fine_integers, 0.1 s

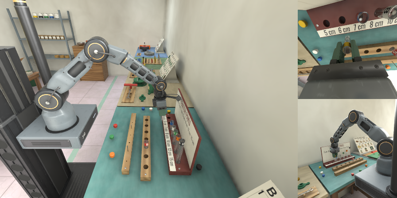R 602 94 901, 17 0 -99, -2 -100 0, 21. Base. Camera 496 -596 1388, 3 87 -50, 100 -2 2
60249,9361,90104,31286,-247,2660,2130,0,0,0

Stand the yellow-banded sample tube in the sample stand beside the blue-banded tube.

64170,10052,89294,31286,-238,2716,1652,1,0,0
